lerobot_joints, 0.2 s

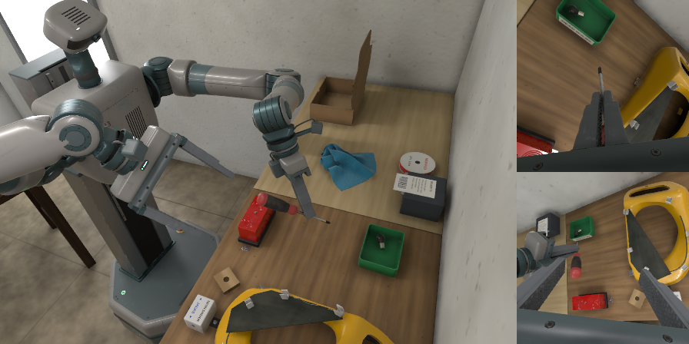R joints 140 50 -115 108 -66 58 69, 625 -198 388, 48 40 -78, -10 -86 -50, 113. L joints 89 16 -70 87 -112 95 116, 731 6 204, 39 -11 -91, 68 -63 37, 5. Torso joints 627. Base. Camera 978 -520 875, -43 60 -67, 85 52 -9
{"right_j1.pos": 140.3, "right_j2.pos": 49.9, "right_j3.pos": -115.1, "right_j4.pos": 107.9, "right_j5.pos": -65.8, "right_j6.pos": 57.8, "right_j7.pos": 68.6, "right_grip.pos": 88, "left_j1.pos": 89.2, "left_j2.pos": 15.6, "left_j3.pos": -69.6, "left_j4.pos": 87.2, "left_j5.pos": -111.6, "left_j6.pos": 95.3, "left_j7.pos": 115.9, "left_grip.pos": 4, "t1.pos": 627.0, "forward.pos": 0.0, "left.pos": 0.0, "turn_left.pos": 0.0}

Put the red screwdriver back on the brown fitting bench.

{"right_j1.pos": 141.5, "right_j2.pos": 55.5, "right_j3.pos": -114.6, "right_j4.pos": 107.5, "right_j5.pos": -64.4, "right_j6.pos": 62.7, "right_j7.pos": 63.3, "right_grip.pos": 100, "left_j1.pos": 88.9, "left_j2.pos": 22.0, "left_j3.pos": -76.0, "left_j4.pos": 96.2, "left_j5.pos": -118.5, "left_j6.pos": 93.9, "left_j7.pos": 104.0, "left_grip.pos": 0, "t1.pos": 627.1, "forward.pos": -0.1, "left.pos": 0.0, "turn_left.pos": 0.0}
